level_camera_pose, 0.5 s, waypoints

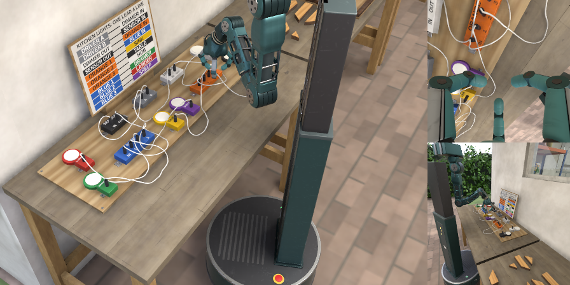R 15 1176 1543, 0 100 -1, 81 0 -59, 47, tips 0 -32 137, 28 16 137, -27 16 137. Base. Camera 1346, 1 71 70, 100 -1 0
R504794636500600499581500441047t500500500i500500500m500500500 B500500500

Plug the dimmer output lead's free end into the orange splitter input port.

done
